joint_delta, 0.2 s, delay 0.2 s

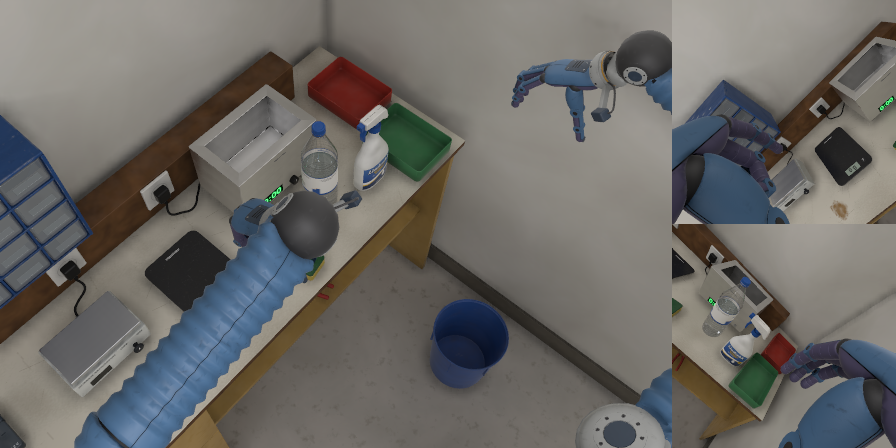R joints 60 110 -35 112 104 -72 10, 447 -689 1284, 0 0 -100, 100 0 0, 116, tips 15 -27 139, 23 111 142, 6 111 142, -11 111 137. L joints 116 18 -81 101 -100 97 -98, 623 -114 1335, 0 0 -100, -100 0 0, 85, tips 15 27 139, 15 -111 142, 6 -35 83, -9 -31 74. Torso joints 388. Camera 218 196 2272, 33 -38 -86, -75 -66 1

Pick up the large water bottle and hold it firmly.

R502501491506495517516500t500504501i500496500m500495500r500495500 L492503505498503489496493t500494502i500506500m500500497r501500496
